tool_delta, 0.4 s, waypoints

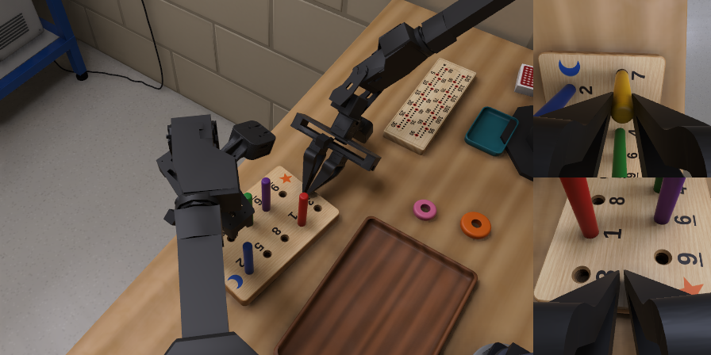R 64 741 514, -45 69 -57, -80 -3 60, 3. L -87 672 402, 0 100 0, -69 0 72, 13. Camera 771, -1 81 59, 100 1 0

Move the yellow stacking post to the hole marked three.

R500500500500500500501 L501502499500501406490
